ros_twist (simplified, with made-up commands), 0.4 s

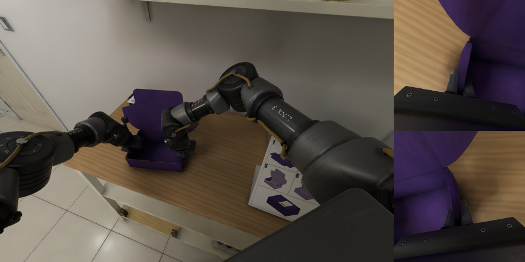R 597 -183 28, 38 -23 -90, -51 -86 0, 9. L 715 14 29, 39 -23 -89, -51 -86 -1, 9. Base. Head -24 46. Camera 118 -32 673, 64 -28 -72, -40 -91 0

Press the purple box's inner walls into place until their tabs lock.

right_twist: {linear: {x: 0.000, y: 0.000, z: 0.014}, angular: {x: 0.01, y: 0.00, z: -0.01}}
right_gripper: {position: 0.009}
left_twist: {linear: {x: -0.001, y: 0.000, z: -0.016}, angular: {x: -0.01, y: -0.01, z: 0.01}}
left_gripper: {position: 0.009}
cmd_vel: {linear: {x: 0.000, y: 0.000}, angular: {z: 0.000}}
head: {pan: 0.00, tilt: 0.00}
